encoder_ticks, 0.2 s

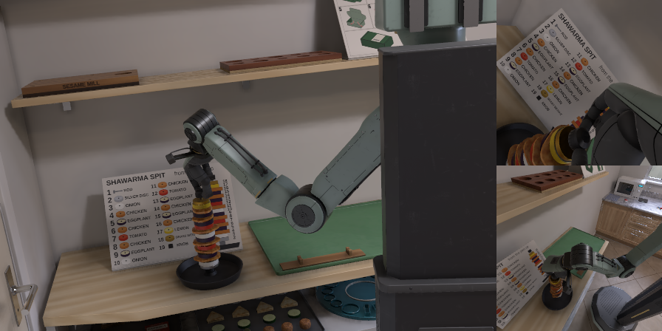R joints -72 35 97 -32 -106 23, 365 558 1128, 8 -15 -99, 88 48 0, 11, tips 18 35 129, 24 76 130, 8 55 75, -14 52 67. Torso joints 748. Base. Camera -1034 226 1617, 95 13 -28, 11 -99 -9
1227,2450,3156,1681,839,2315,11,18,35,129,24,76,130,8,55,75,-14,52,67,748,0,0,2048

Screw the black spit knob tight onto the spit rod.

1216,2466,3127,1650,822,2367,0,27,52,121,26,60,123,8,55,75,-14,52,67,748,0,0,2048
